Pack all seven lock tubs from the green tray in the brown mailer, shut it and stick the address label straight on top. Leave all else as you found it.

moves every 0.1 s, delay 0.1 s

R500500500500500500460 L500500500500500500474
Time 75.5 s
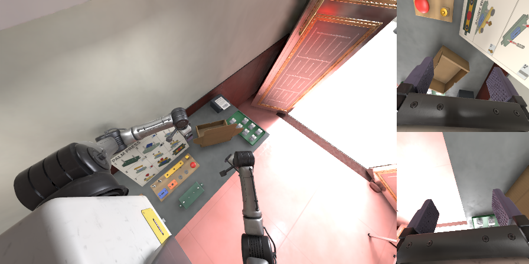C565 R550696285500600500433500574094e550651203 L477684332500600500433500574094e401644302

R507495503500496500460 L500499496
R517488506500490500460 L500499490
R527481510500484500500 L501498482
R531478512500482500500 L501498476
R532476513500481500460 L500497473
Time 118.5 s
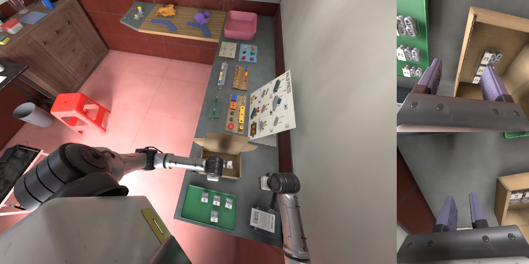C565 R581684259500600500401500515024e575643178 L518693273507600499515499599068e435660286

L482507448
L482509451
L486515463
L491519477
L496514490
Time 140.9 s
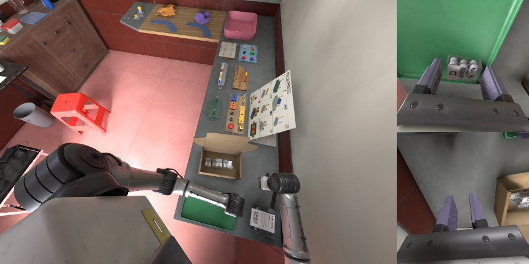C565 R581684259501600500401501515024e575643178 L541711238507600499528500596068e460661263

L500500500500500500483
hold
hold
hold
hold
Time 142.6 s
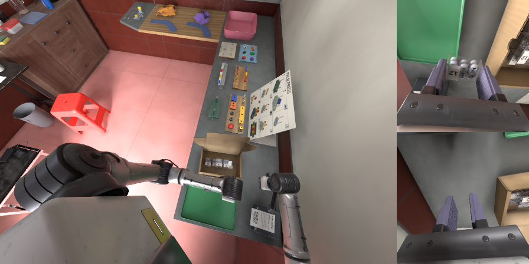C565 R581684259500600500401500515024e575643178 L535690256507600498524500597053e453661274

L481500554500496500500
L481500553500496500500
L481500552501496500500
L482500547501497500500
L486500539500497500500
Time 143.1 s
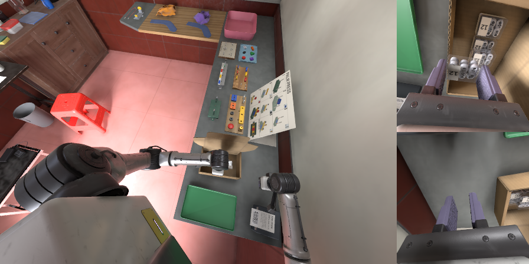C565 R581684259500600500401500515024e575643178 L524690284507600499517500599053e441659289

L492500522
L497500508
hold
hold
L501513500
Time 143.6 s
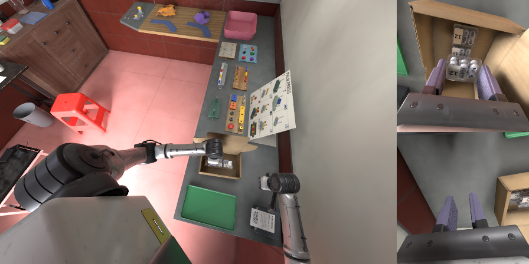C565 R581684259501600500401500515024e575643178 L520690295507600499515500599053e436657294

L501526499
L500534498
L500532498
L500524499
L500514500501500501515
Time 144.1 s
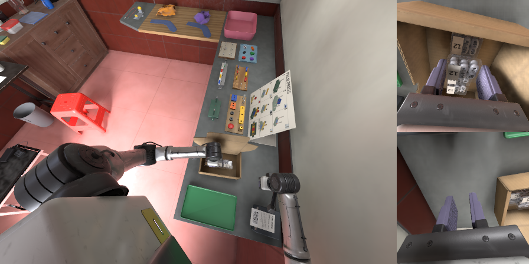C565 R581684259501600500401500515024e575643178 L521702295507600499515500599053e436658292

hold
L500501501500500500500
hold
L500500500
hold
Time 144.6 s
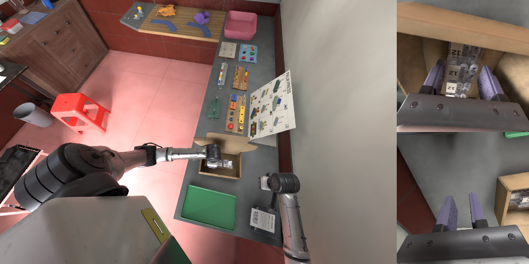C565 R581684259501600500401500515024e575643178 L521706295507600499515500599062e436658291

hold
hold
R503492509501493501504 L500492500
R505484517503486502500 L500482500
R507480522504482503500 L501472501
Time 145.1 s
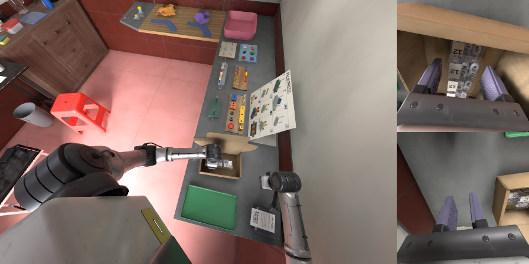C565 R582682261500600501400499509024e576642179 L520704294507600499515500599068e436658291

R506481521504482503500 L500467501500500500460
R504483520503482503500 L497465499
R503484520503482503500 L494465498500500499500
R502485520504482503500 L490466497
R501485520504482503500 L486468496499500498500
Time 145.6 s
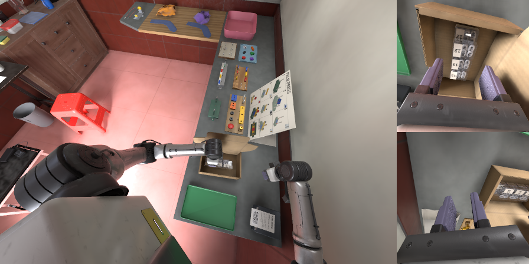C565 R584673272493600506403494475028e580636187 L519686294508600500515499599060e436656294

R500487519503483502500 L483470495499500498500
R499488520503483502500 L481470495499500498500e486494512
R498489520504482503500 L481469496500500498500e486487524
R498489520504482503500 L482469498500500497500e485481531
R496490519504482502500 L482470499499500497500e484478534
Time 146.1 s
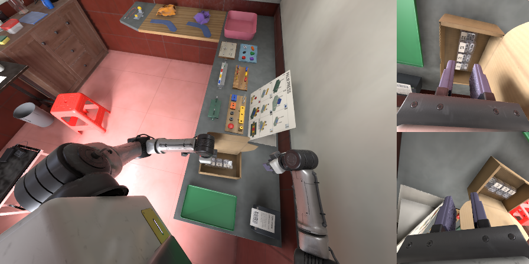C565 R584666283485598509417493445028e583631197 L510670292512599499515499599028e429653300

R495492518504482502500 L481470501499500497500e483475535
R494493518503482503500 L480471504499500496500e481471535
R494493518503483503500 L480472508499500495500e476468534
R492494518504483503500 L482478516499500494500e471469527
R491496518504482503500 L485485524498500493500e466473517
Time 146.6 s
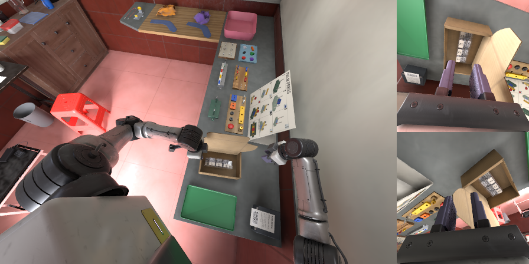C565 R581662292478597510439494421028e583626206 L500654294520598498514499599028e419640318

R490497517503482502500 L491496530498500493500
R489497517503482502500 L496506533499500494500
R489498517504482503500 L501513532500500495500
R488500516504483503500 L504517529499500495500
R487501516504483502500 L505517526499500496500
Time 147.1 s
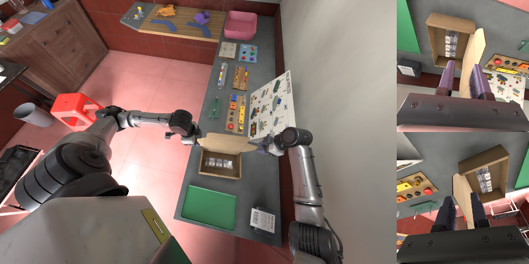C565 R576661301470595507468497405028e580622216 L497655310530595496514500599028e404628324

R487501515503484502500 L505515522500500497500
R492500509502490502500 L503509513
hold
L500501500
R500501500
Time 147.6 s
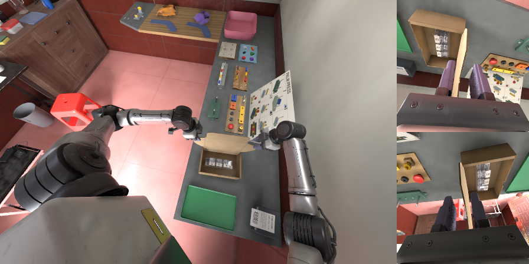C565 R572661306466594505486500401028e576619223 L498661317534594495515500599028e402627323

hold
hold
R498503500 L502504499
R496507500499500499500 L503508499
R496510500 L503510499
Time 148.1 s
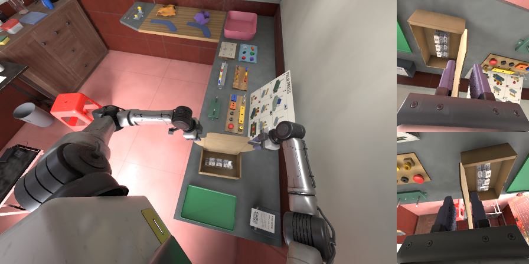C565 R571662306466594505486500401028e576620223 L499662317534594495514500599028e402627323

R496510501 L503510499
R497511501 L504511499
R497511500 L504511499
R496510500 L503510500
R496508500 L503508500
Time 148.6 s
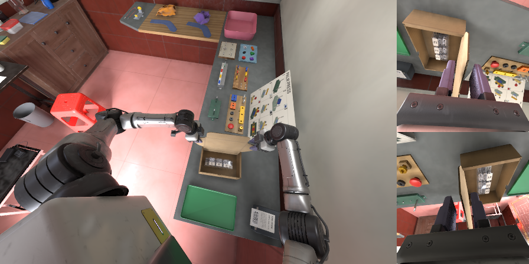C565 R569667307467594504486500401028e574621224 L501667317534594495515500599028e404630321

hold
L501501500
hold
R500500501500501500495 L500500500500500500495
hold
R500500500
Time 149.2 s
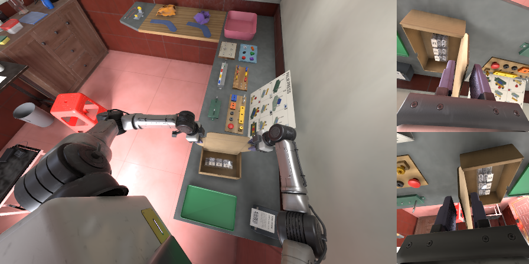C565 R568669307467594504485500401028e573622224 L501669317534594495514500599028e404631321

hold
R500500500500500500495 L500500500500500500495
R500500500
R500500500500499500495 L500500500500500500495
hold
